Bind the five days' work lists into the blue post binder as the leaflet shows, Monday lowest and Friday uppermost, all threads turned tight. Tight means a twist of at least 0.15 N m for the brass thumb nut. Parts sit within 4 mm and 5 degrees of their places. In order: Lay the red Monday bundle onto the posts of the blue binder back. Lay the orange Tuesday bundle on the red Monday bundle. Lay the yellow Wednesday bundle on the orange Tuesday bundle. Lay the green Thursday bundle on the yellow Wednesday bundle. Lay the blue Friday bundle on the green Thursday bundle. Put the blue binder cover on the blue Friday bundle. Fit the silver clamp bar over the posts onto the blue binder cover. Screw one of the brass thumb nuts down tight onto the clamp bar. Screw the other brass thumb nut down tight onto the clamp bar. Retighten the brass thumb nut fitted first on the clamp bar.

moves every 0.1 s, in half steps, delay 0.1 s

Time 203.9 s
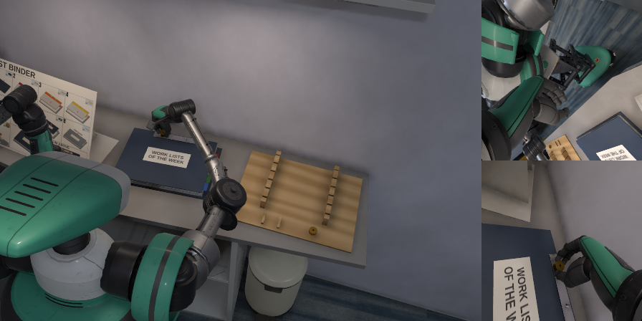C551 R443785510497600505441495580014t510531623i524560625m506561625r490542557l478542551e500749416 L393740433551582526520460589012t515467624i521440625m504440625r488439622l473437609e316741430

R500496500500540500500
R500496500500540500500t511532485m499483491r500501499
R499496498500538500500
R499496498500538500500t513532485i497484493
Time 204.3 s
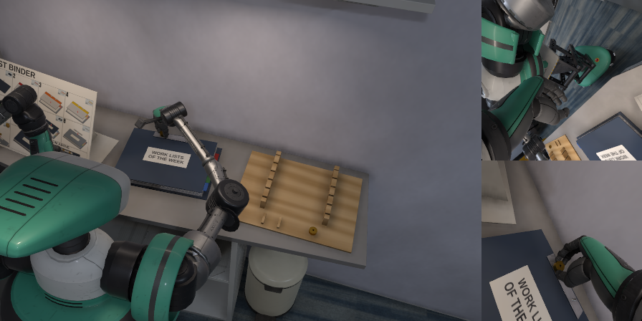C551 R443785510498600505464495593013t510532623i524560625m505560625r490543556l478542551e501749416 L393740433551582526520460589012t515467624i521440625m504440625r488439622l473437609e316741430

R500496500500540500500
R500496500500540500500
R497496499500540500500
R497496499500536500500i495483493m501485493
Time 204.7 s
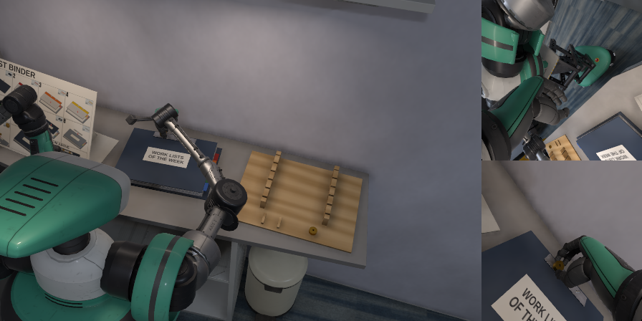C551 R443785510499600505490495599013t511532623i526561625m504560625r490543556l478542551e499749417 L393740433551582526520460589012t515467624i521440625m504440625r488439622l473437609e316741430

R497496499502524499500
hold
R497496499500502500500t513532486i497482493m500484492
hold
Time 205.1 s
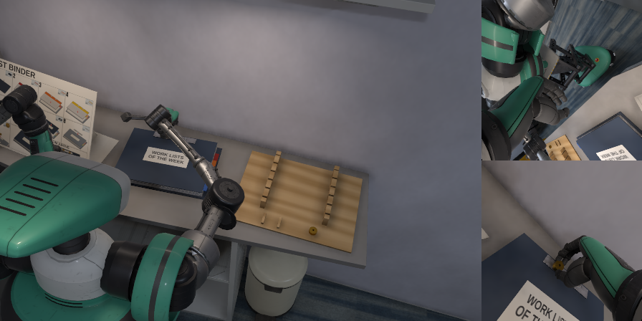C551 R444785510500600506501494600014t512532623i524561625m507560625r490543556l478542551e498749417 L393740434551582526520460589012t515467624i521440625m504440625r488439622l473437609e316741430

hold
R496496499500506500500
R494498500497518499500
R494498500497526499500
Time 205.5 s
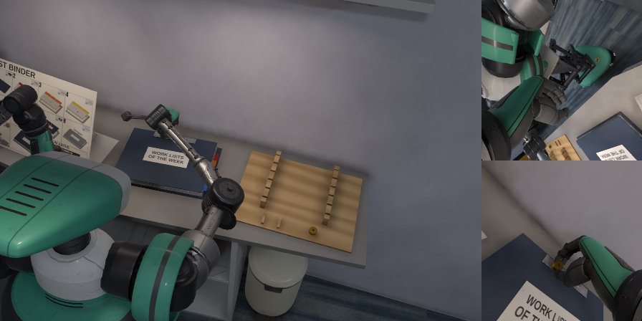C551 R444785510500600505506495600014t513531624i525561625m508560625r490543556l478542551e497749418 L393740433551582526520460589012t515467624i521440625m504440625r488439622l473437609e316741430

R496496499500530500500t512533485m497484492
R496496499500524500500
R496496499500514500500
hold
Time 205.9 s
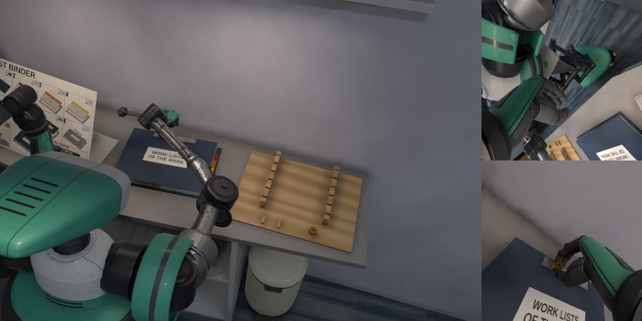C551 R444785510501600505521495598014t513531624i525560625m507559625r490543556l478542551e494748419 L393740433551582526520460589012t515467624i521440625m504440625r488439622l473437609e316741430

Rt513533484
hold
R500498500
hold
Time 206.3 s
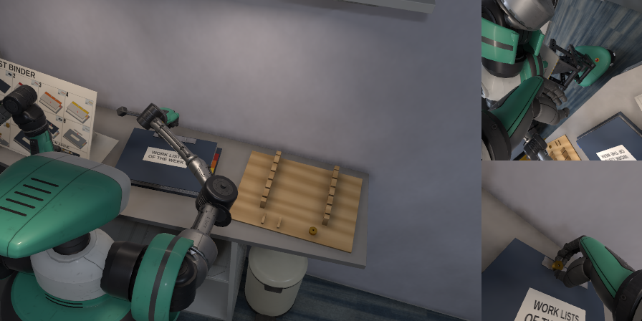C551 R444785510501600505521495598014t514531624i525561625m507559625r490543556l478542551e494749419 L393740433551582526520460589012t515467624i521440625m504440625r488439622l473437609e316741430

hold
hold
Rt512529488i496484494m499488494
Rt505513497i498493498m499495498
Rt499500500i501500500m500501500
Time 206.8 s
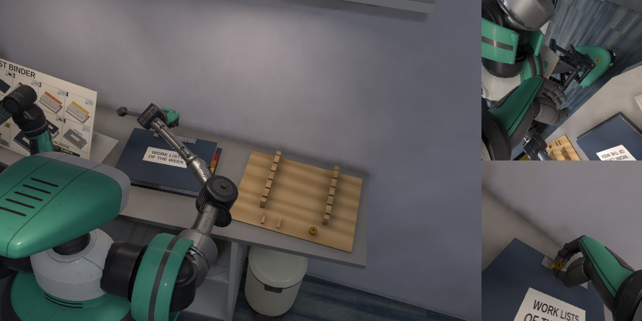C551 R444785510501600505521495598014t515531624i524561625m507559625r490543556l478542551e494749419 L393740433551582526520460589012t515467624i521440625m504440625r488439622l473437609e316741430

Rt500499500i501501500m500501500
R497500499t501499500i500502500m500502500
Rt501499500i499502500m500502500
R499500498t501497500i500504500m500505500r500500501
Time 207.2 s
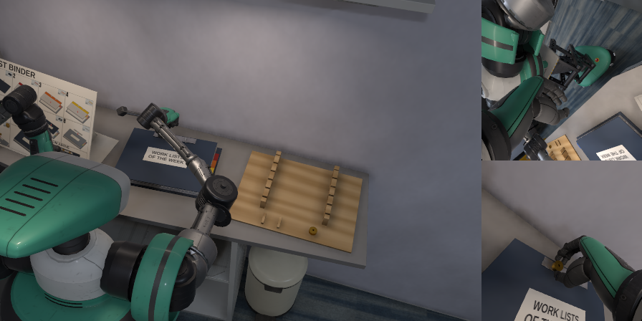C551 R444785510501600505521495598019t513528624i525563626m506561625r490543556l478542551e493748419 L393740433551582526520460589012t515467624i521440625m504440625r488439622l473437609e316741430

Rt501495500i500505500m500507500r500497503l500500503
Rt501497500i499504500r500498506l501498505
Rt501500500m500503500r500499504l501497504
Rr500500503l501498504
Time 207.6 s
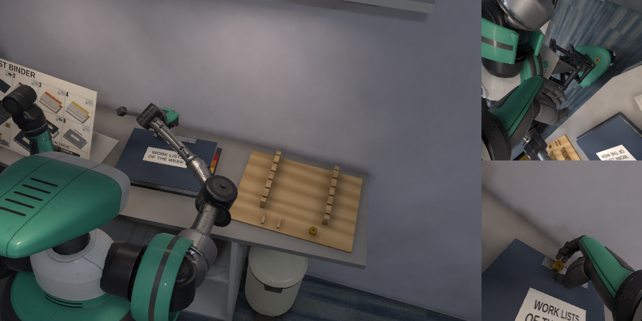C551 R444785510501600505521495598029t514524624i524568626m506568625r490540560l478541555e493749419 L393740433551582526520460589012t515467624i521440625m504440625r488439622l473437609e316741430

Rr500500502l500499504
Rr500500502l500500503
Rr500500502
Rr500500502
